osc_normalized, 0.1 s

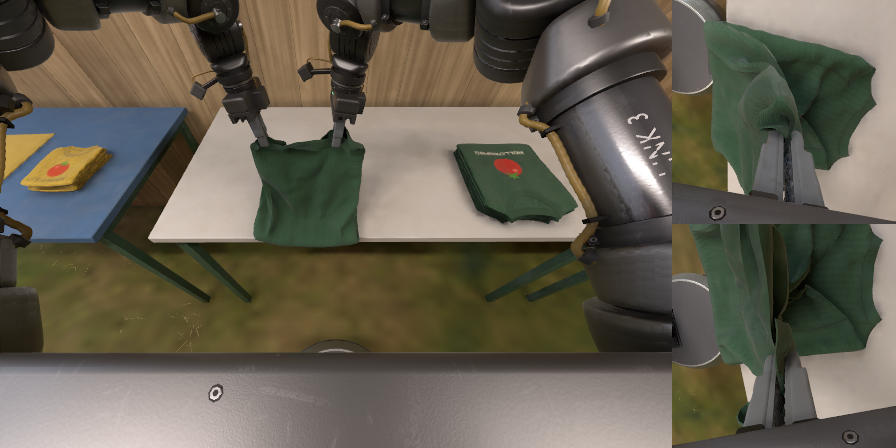R 609 -1 242, -6 16 -98, 100 8 -5, 4. L 611 178 243, -7 -16 -99, 100 -8 -5, 4. Base. Head 0 55. Camera 122 0 579, 57 0 -82, 0 -100 0

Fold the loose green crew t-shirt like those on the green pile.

[0.054, 0.000, -0.062, 0.000, 0.000, 0.000, 1.00, 0.055, 0.001, -0.064, 0.000, 0.000, 0.000, 1.00, 0.000, 0.000, 0.000, 0.000, 0.000]
